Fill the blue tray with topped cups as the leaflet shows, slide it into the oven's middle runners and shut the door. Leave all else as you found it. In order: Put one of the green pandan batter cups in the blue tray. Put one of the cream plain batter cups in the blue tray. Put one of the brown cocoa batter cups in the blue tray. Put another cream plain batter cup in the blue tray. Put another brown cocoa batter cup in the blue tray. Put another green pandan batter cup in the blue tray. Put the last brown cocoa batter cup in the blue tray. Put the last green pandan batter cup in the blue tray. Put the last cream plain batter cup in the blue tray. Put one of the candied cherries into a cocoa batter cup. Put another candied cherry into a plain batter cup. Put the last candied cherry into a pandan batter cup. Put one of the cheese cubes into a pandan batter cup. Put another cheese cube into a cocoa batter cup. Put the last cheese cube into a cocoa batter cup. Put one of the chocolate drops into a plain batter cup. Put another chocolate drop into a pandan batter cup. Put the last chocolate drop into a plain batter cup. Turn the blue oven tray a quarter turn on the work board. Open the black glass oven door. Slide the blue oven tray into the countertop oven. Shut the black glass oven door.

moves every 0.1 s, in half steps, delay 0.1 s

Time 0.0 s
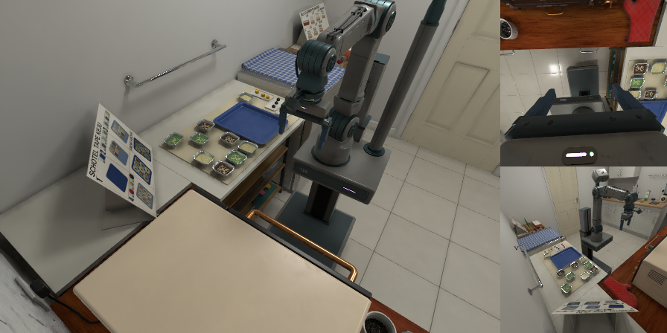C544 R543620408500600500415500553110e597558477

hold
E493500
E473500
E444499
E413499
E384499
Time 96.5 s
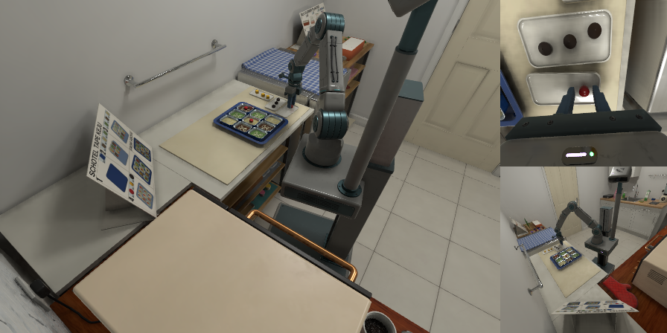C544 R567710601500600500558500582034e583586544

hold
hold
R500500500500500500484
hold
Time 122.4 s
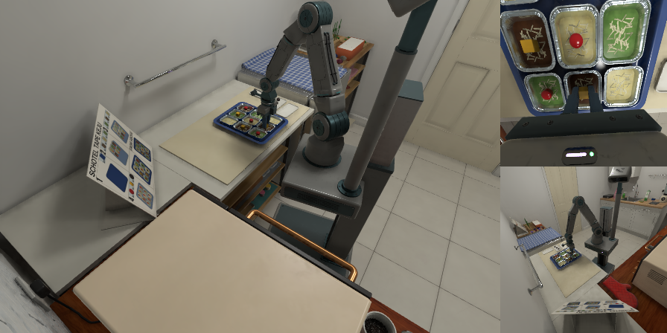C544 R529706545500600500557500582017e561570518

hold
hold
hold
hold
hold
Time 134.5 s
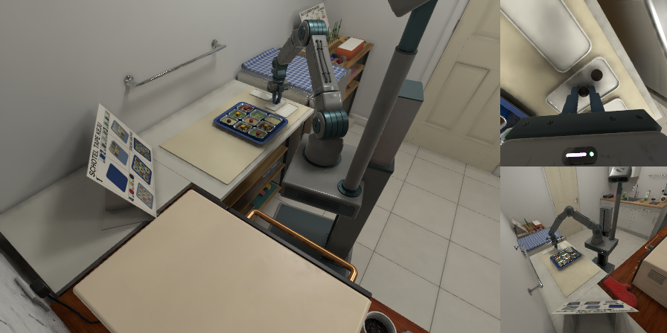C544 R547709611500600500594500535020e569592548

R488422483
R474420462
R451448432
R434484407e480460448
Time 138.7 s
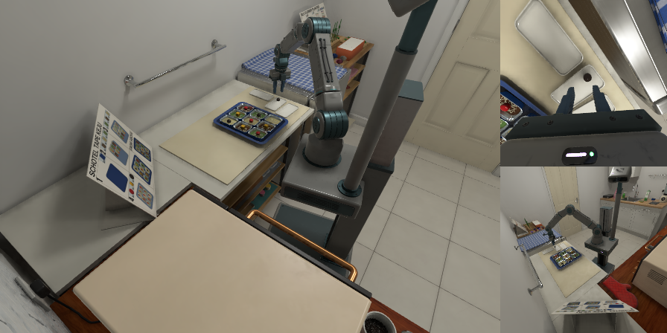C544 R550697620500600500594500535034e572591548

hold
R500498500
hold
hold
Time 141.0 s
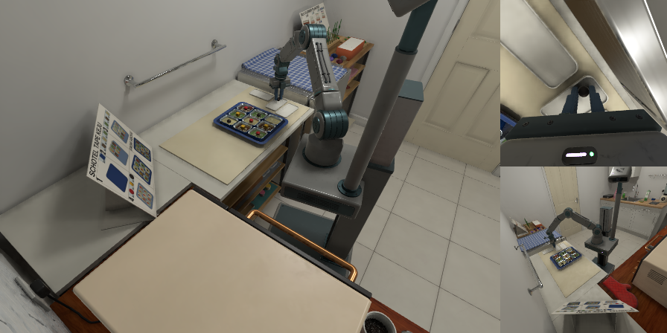C544 R551705620500600500594500535021e571596551

R491418456
R483446421
R478482389
R478502374
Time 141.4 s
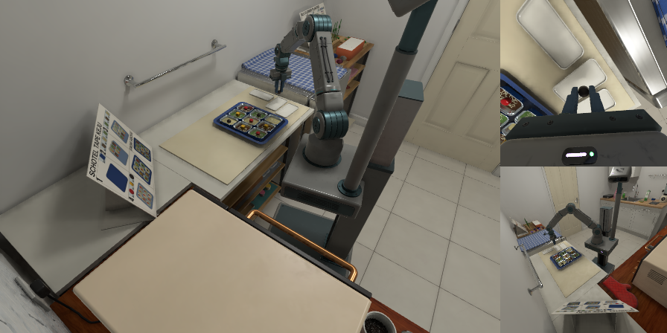C544 R548694608500600500594500535020e571582539

R478504374e500448434
R478504374
R478504376
R478504389
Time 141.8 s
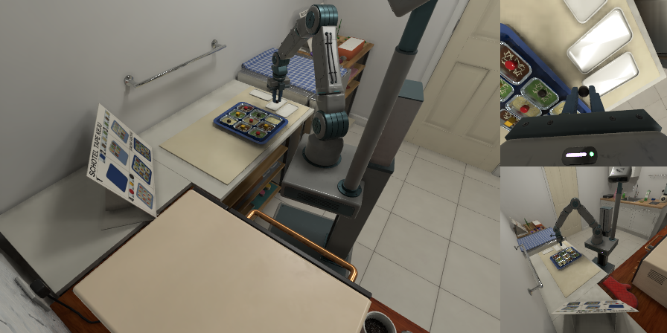C544 R544695580501600500594499535020e570572524

R482504405501500502500
R488504428
R492502452498500501500
R494500477
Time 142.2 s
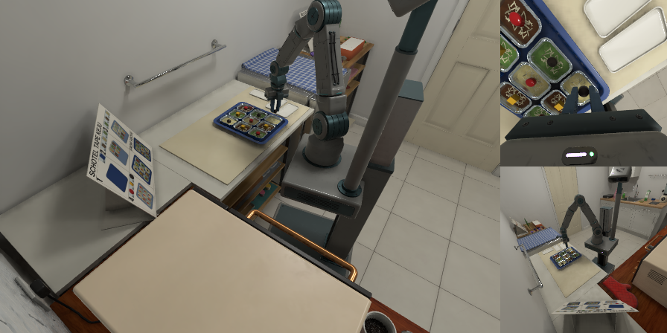C544 R540696562500600501594500535020e569568516

hold
hold
hold
R500522500
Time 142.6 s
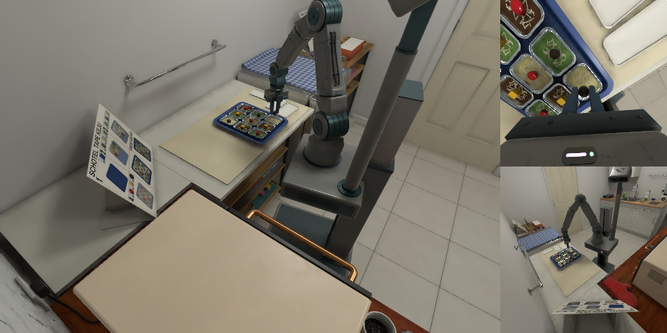C544 R540696560500600500594500535020e569567515

R500542500
R498548501
R498538501
R500526500
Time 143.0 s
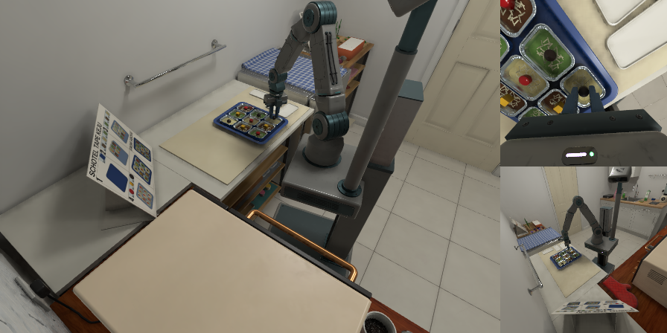C544 R540705560500600500594500535020e565571522

R501514502
R500506500
R500502500500500500505
hold
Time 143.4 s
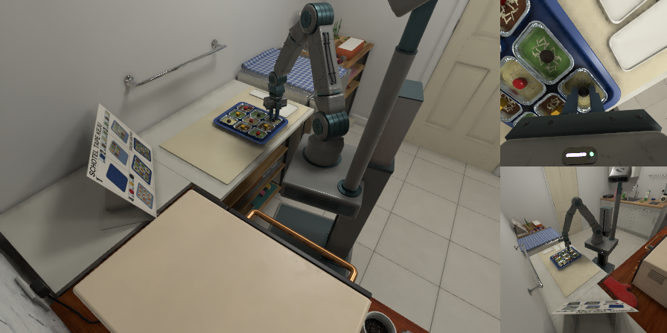C544 R540707560500600500594500535025e564572523

hold
R500500500
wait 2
R500472500
R496446501500502500500
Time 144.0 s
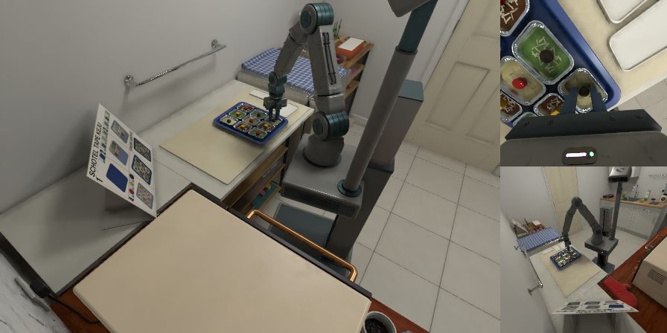C544 R540705560500600500594500535025e565571522

R474434511502512499500
R448442527500526500500
R414466545500542500500
R392492554500554500500
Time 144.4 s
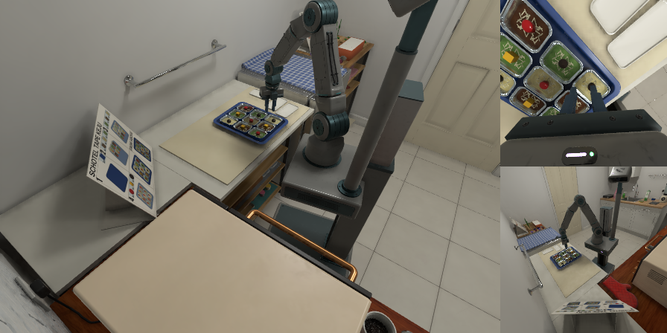C544 R529693565500600500598500518025e563570517

R379506559500560500500e427546540
R379506561502560499500
R385506559503558501500
R390506555503556501500
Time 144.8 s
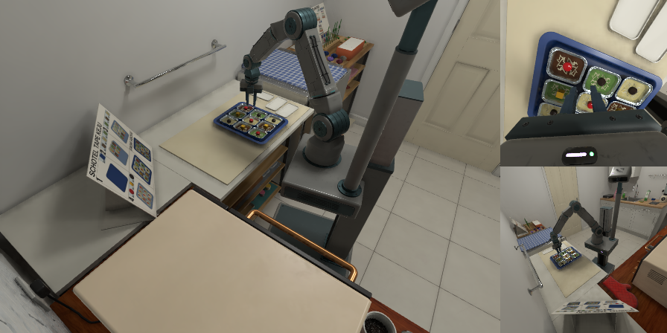C544 R501694579500600500595500469025e546581525

R404504548501548502500
R423504540501538502500
R444502528503528501500
R462502518503520501500
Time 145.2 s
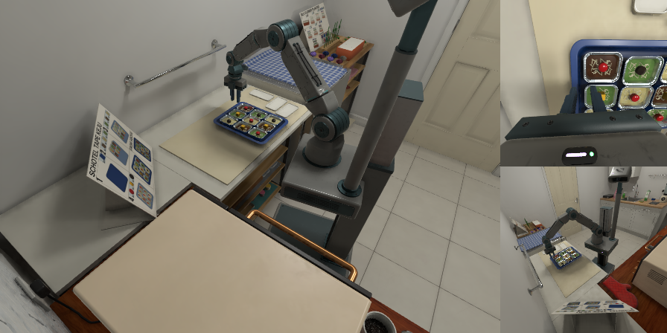C544 R485695587500600500583500445025e534591528

R480500509
hold
R501500502500500500500
hold
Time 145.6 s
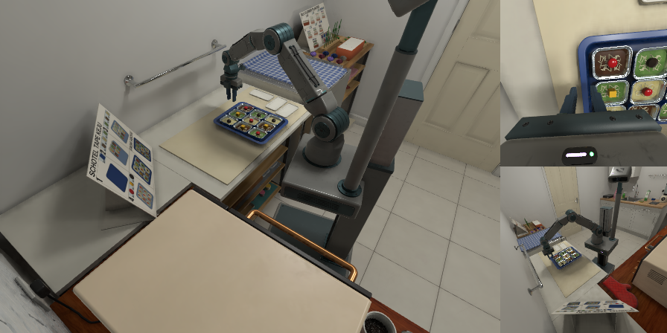C544 R484695588500600500582500442025e533593529

hold
R503526503
R506552504
R505562502
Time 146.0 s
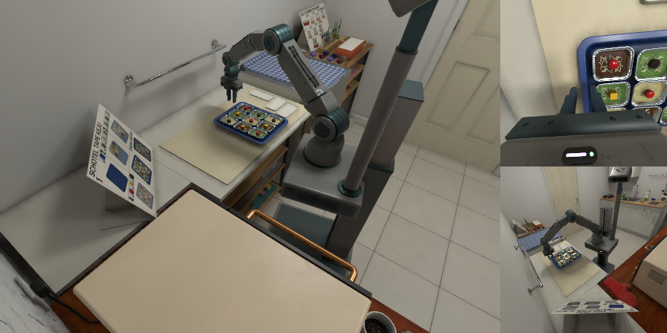C544 R484700588500600500582500442025e532596530

R503552501
R502534499
R500520500
hold
